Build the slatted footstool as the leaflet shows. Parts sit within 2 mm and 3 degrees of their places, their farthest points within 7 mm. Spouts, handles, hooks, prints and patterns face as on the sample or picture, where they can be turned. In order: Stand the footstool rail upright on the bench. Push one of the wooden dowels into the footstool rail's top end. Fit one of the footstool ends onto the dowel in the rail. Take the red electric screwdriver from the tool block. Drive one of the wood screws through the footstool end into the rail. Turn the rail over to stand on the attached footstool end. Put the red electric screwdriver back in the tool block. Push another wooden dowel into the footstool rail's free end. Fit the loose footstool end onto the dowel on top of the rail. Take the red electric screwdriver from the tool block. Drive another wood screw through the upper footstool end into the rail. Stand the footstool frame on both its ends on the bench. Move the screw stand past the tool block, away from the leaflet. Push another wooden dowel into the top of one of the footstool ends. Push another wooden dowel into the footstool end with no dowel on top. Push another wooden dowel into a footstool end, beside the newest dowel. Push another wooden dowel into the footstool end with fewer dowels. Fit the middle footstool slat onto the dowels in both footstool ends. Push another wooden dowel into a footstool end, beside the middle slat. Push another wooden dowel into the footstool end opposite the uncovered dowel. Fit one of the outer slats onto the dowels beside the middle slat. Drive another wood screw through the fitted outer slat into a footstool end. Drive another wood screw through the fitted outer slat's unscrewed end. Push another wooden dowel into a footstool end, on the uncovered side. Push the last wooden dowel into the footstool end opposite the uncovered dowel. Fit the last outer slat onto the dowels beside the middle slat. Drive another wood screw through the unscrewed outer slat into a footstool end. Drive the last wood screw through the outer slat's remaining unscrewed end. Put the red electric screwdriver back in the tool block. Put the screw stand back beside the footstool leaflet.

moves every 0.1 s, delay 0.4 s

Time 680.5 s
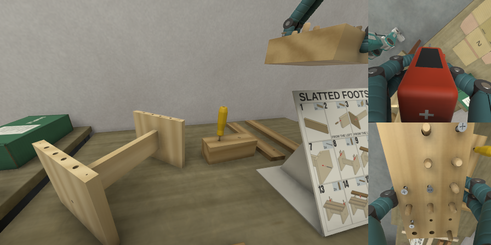C522 R562489316499600499450500587082t500450646i512550647m488550647e614449264 L369483240499600497416500554035t500525644i512473646m488473646e373446171 E500522

R508498500500481500500
R508499500500481500500
R508498500500481500500
R509498500500481500500
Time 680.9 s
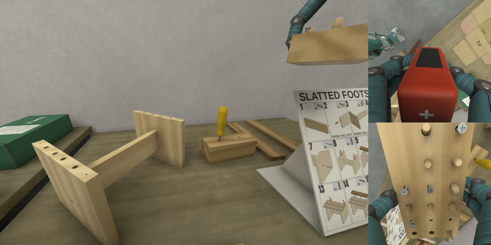C522 R566489316499600499427500569082t500450646i512550647m488550647e616450263 L369483240499600498416500554035t500525644i512473646m488473646e373446171 E500522

R508498500500481501500
R508499500500481501500
R508499500500481500500
R508498500500481500500
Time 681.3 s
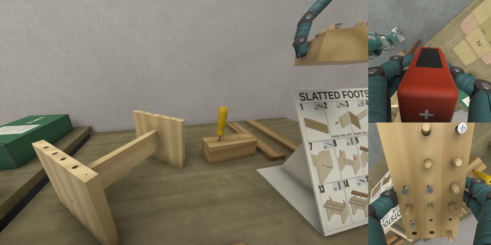C522 R570489316499600499411500545082t500450646i512550647m488550647e617451262 L369483240499600498416500554035t500525644i512473646m488473646e373446171 E500522

R508498500500481500500e503498496
R509498500500481500500e503498496
R508498500500481500500e503499497
R508498500500481500500e503500497
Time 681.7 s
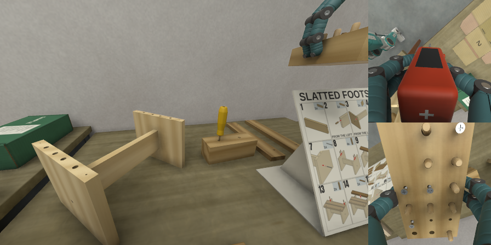C522 R573489316499600499402499518082t500450646i512550647m488550647e619452260 L369483240499600497416500554035t500525644i512473646m488473646e373446171 E500522

R508498500500481501500
R509497500500481501500
R509499500500481500500
R508499500500481500500
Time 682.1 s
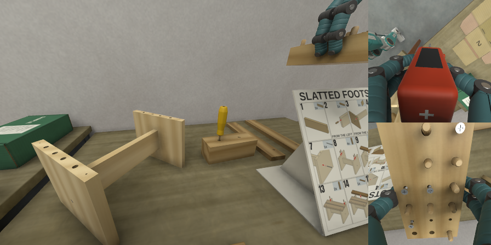C522 R577489316499600499401499489082t500450646i512550647m488550647e620452259 L369482240499600497416500554035t500525644i512473646m488473646e373446171 E500522

R508498500500481500500
R508498500500481500500
R508498500500481501500e502497496
R508498500500481501500e503492493
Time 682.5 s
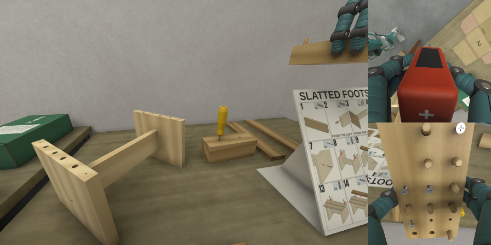C522 R581489317499600499408498461082t500450646i512550647m488550647e621452258 L369482240499600498416500554035t500525644i512473646m488473646e373446171 E500522

R509498500500481500500e503493493
R508499500500480500500e502498497
R508498500500480500500e502500497
R508498500500482501500e502501497
